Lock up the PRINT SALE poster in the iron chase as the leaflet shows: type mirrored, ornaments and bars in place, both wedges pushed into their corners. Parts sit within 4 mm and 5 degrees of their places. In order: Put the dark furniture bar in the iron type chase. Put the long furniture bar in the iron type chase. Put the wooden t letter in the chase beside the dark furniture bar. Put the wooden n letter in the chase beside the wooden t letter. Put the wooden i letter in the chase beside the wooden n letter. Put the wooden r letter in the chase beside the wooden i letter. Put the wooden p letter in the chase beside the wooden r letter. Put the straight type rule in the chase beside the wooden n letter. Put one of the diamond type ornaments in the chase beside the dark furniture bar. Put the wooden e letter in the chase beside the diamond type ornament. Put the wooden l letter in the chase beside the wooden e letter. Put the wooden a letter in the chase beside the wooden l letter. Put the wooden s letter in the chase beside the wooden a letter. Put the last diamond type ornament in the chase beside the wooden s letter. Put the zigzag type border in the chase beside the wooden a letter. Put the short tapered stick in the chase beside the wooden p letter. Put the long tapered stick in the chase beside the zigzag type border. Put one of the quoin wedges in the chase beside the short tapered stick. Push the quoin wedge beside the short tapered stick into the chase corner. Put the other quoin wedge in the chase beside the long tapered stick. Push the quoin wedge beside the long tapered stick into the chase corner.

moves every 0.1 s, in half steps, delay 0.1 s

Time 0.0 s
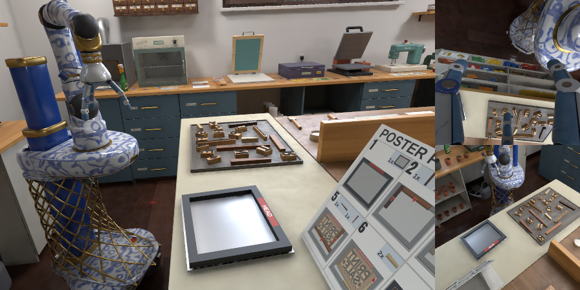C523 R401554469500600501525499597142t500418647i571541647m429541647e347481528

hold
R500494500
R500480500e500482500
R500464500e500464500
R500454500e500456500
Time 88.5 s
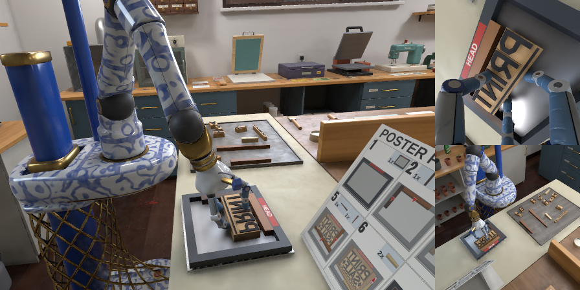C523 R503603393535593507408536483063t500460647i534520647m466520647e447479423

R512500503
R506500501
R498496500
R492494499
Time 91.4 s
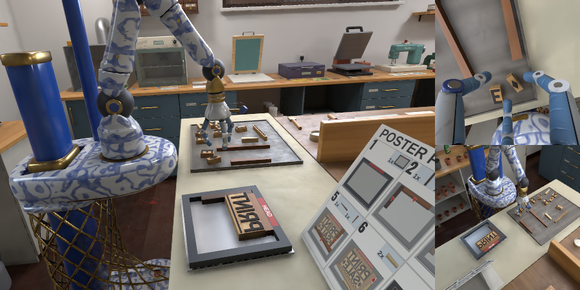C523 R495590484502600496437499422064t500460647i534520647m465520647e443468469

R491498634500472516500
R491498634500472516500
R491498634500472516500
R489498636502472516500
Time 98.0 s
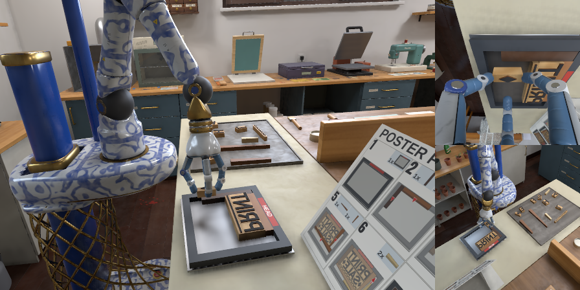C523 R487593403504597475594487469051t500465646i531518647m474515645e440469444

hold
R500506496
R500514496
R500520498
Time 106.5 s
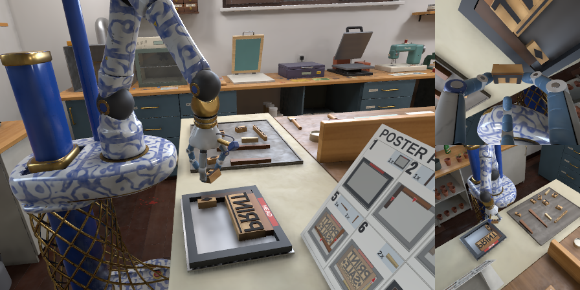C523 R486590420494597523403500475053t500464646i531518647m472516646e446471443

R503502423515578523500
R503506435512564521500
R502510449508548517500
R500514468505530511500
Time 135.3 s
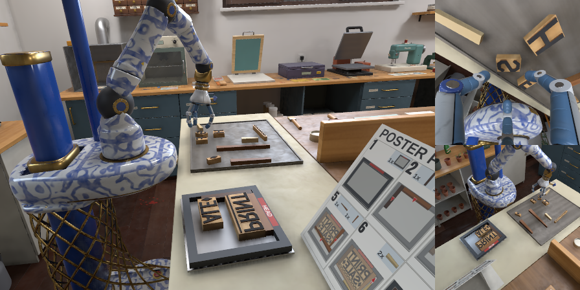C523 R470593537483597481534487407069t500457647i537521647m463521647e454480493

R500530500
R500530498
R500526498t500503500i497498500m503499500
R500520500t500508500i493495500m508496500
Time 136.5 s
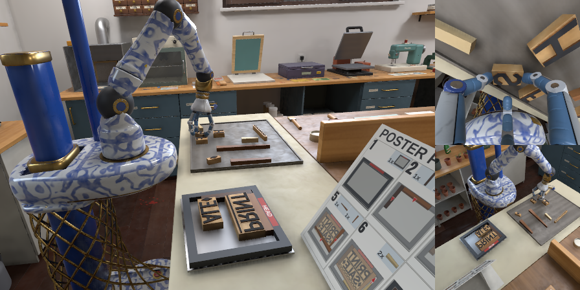C523 R471602537483597481534487407053t500464646i530518647m473516646e458484496

R500500500
hold
hold
R500490500
R500480500
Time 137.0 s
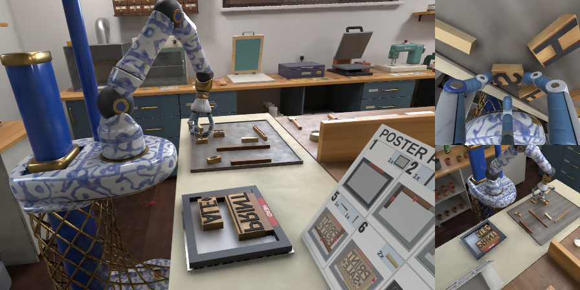C523 R471602537483597481534487407053t500464646i531518647m473516646e458484496

R500468500
R500462498
R502466486
R504476467500496500500
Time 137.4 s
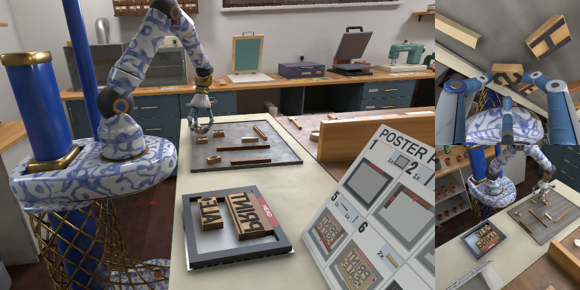C523 R470595537484597481534487407053t500464646i531518647m473516646e455480492

R508484443500490500500
R509486420500486500500
R512490396500484500500
R516492375500482500500
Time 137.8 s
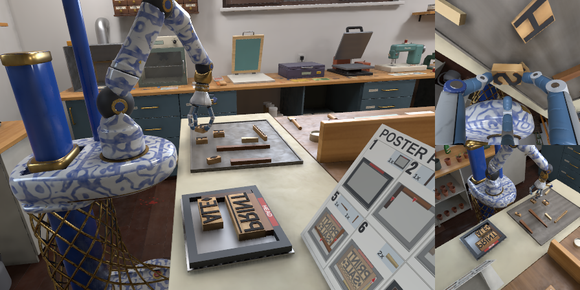C523 R472591523485597480541488410053t500464646i531518647m473516646e450474483

R517496367500480500500
R517496365500478500500
R519498367500478500500
R521498367500478500500
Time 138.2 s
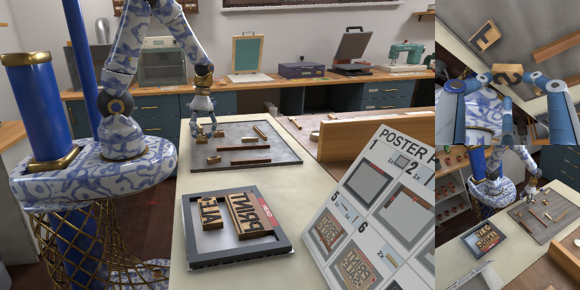C523 R476591495489597480554489417053t500464646i531518647m473516646e442468471

R527498368498478500500
R534498369498478498500
R536498369498480498500
R533496367498480498500
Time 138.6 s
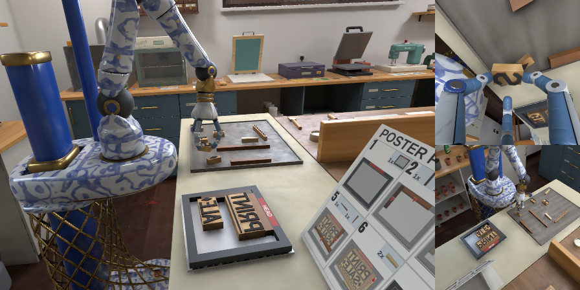C523 R483591467492598479566490426053t500464646i531518647m473516646e438466463

R525498366496478500500
R515498365496478500500
R503498365498480498500
R497498364498478498500
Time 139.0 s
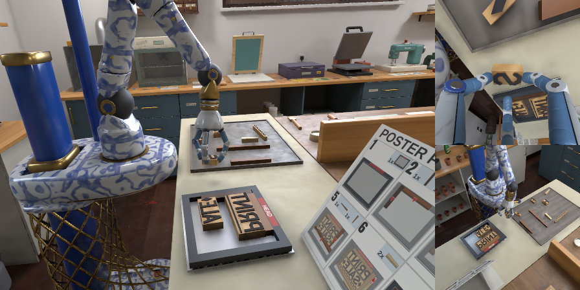C523 R487590439496597478577489437053t500464646i531518647m473516646e438466456

R499498363496478498500
R507498364496478500500
R513496364496478500500e518512446
R515498363496480498500
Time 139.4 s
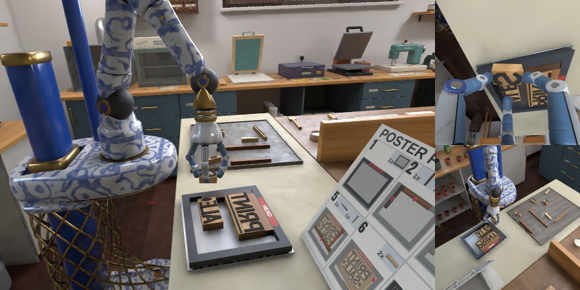C523 R488590410499597477586489450053t500464646i531518647m473516646e441468447

R516500369496480498500
R517502379496480500500
R515504400496484500500
R511508422496488498500
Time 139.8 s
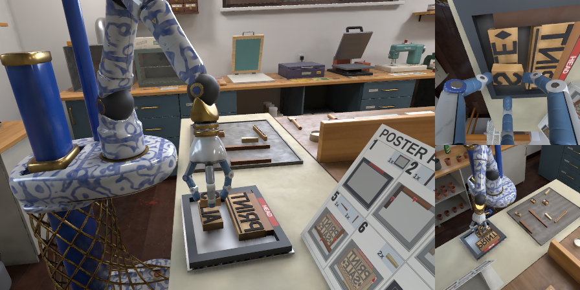C523 R491590384503597476592488463053t500464646i531518647m473516646e445473434

R507512451496492498500
R503516472
R503510488
hold
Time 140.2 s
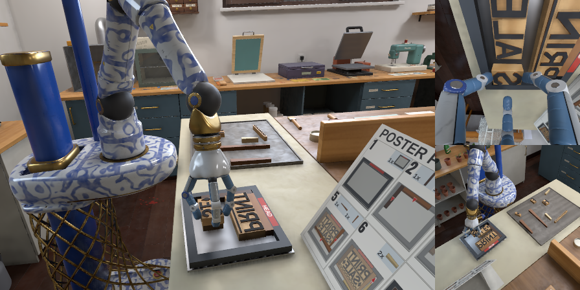C523 R493593374504597475594488468053t500464646i531518647m473516646e447476429

hold
hold
R504508500500498500500
R504514500500496500500
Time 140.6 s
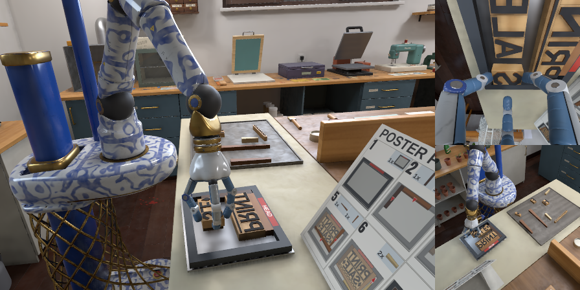C523 R493593374505597475594487468053t500464646i531518647m473516646e447476429

R504520500
R502524500
R500528500
R500528502
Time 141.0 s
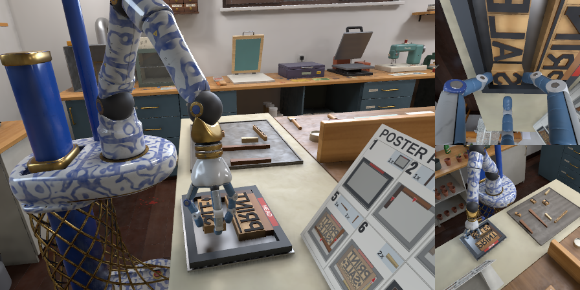C523 R493598374505597475594487469053t500464646i531518647m473516646e450478427

R500520504
R499512506i499497499
Rt500501500i500499500
Rt500499500i501500500
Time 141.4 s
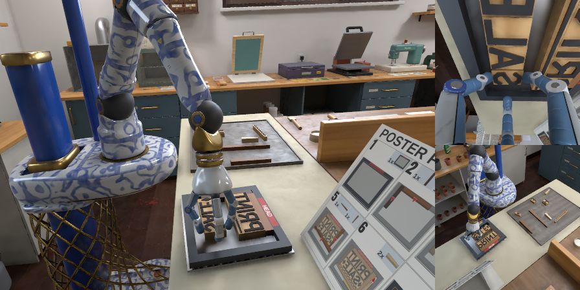C523 R493602375505597475594487470053t500464646i531518647m473516646e452479426

Rt500498500i501501500m499501500
Rt500498500i502501500m498501500
Rt500497500i502501500m497502500
Ri502501500m495503500
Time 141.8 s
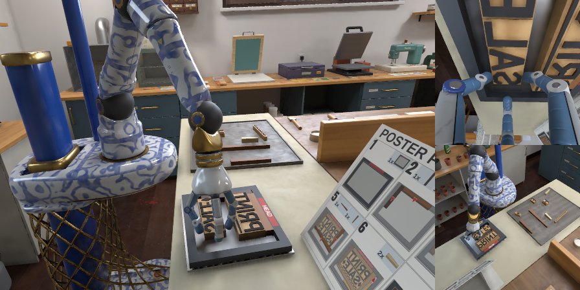C523 R493602375505597475594487470057t500461647i533519647m471517646e452479426

Rt500499500m495503500
hold
hold
hold
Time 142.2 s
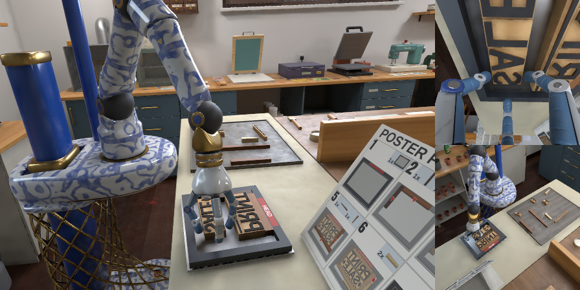C523 R493602375505597475594487470063t500460646i534520647m466520646e452479426

R500494500
R500486500
R500476500
R500472502t500498500i503501500m497501501
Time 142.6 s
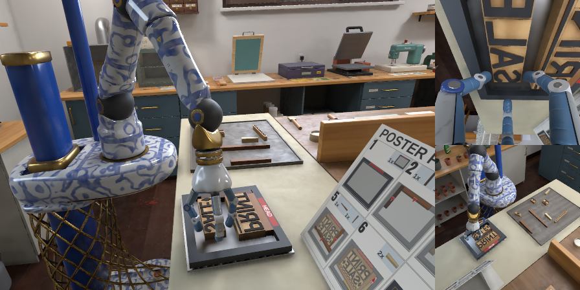C523 R493599375505597475594487470063t500460646i534520647m466520646e450478427

R497474512500498500500
R497478528t500498500i502501500
R499480548500496500500m499501500
R498484571500494500500
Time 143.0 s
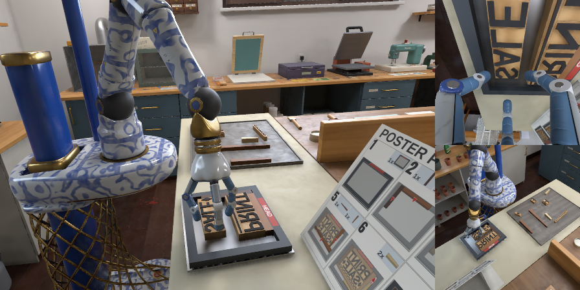C523 R493594381506597475595487471068t500458646i536521647m463521647e447474433

R496488593502494500500
R496490611502492500500
R497492619500492502500
R497494619500492502500
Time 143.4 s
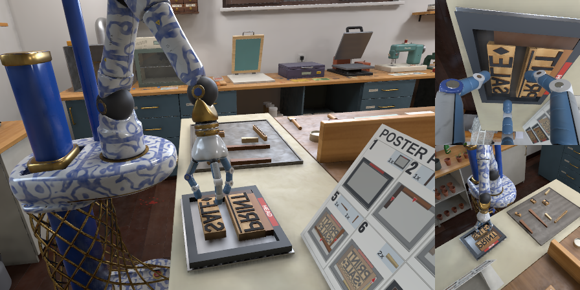C523 R492592403507596475596486477068t500458646i536521647m463521647e442469445

R497496619502492502500
R497496621502490500500
R499494621502490500500
R503494620502492502500
